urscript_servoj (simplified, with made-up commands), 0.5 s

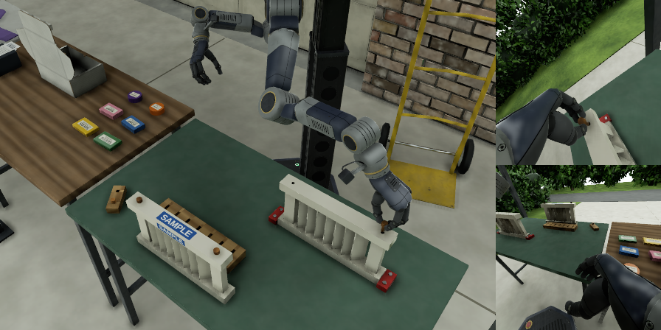R joints 22 -2 -23 103 52 -97 -26, 304 -21 129, -50 41 -76, 64 77 -1, 56, tips 15 11 124, 21 82 126, 4 82 125, -12 83 122, -28 85 109. L joints 84 58 43 57 -46 -68 17, -101 791 204, 1 1 -100, 71 -70 0, 9, tips 16 -34 124, 24 -58 126, 6 -57 125, -10 -42 58, -22 -41 53. Torso joints 658. Base. Camera 279 1496 1109, -5 -72 -69, -100 8 -2
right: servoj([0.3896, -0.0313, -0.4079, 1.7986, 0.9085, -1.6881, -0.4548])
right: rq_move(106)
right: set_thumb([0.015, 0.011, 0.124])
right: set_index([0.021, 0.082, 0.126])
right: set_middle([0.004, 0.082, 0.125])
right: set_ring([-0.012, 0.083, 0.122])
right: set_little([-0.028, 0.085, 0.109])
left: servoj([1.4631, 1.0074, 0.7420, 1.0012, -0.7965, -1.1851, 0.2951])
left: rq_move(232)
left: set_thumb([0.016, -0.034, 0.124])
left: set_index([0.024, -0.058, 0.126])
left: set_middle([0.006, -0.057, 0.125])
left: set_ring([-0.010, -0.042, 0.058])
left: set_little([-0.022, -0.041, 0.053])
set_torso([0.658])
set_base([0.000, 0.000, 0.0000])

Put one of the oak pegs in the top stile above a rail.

right: set_index([0.021, 0.083, 0.126])
right: set_ring([-0.012, 0.084, 0.122])
left: servoj([1.4673, 0.9928, 0.7444, 0.9858, -0.7929, -1.1607, 0.3056])
left: rq_move(240)
left: set_thumb([0.016, -0.036, 0.123])
left: set_index([0.023, -0.057, 0.125])
left: set_middle([0.006, -0.055, 0.124])
left: set_ring([-0.010, -0.042, 0.061])
left: set_little([-0.021, -0.040, 0.055])
set_base([0.000, 0.000, 0.0002])
